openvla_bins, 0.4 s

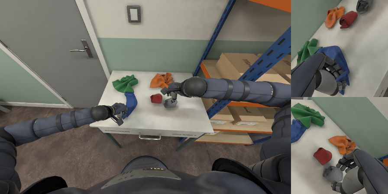R 145 5 561, 0 61 79, -14 -78 61, 35, tips 15 22 124, 21 72 125, 4 71 125, -13 72 122, -27 74 109. L -147 122 655, 2 59 81, -49 71 -51, 13, tips 15 -31 125, 21 -59 126, 4 -58 125, -12 -57 122, -28 -62 109. Base. Head -5 52. Camera 1407, 0 -62 -79

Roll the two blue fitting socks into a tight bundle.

128 128 128 128 128 128 93 128 128 128 128 128 128 128 128 128 128 128 128 128 128 128 129 127 129 128 127 129 0 128 123 128 128 133 128 128 132 128 128 133 128 128 134 128 128 128 128 128 128
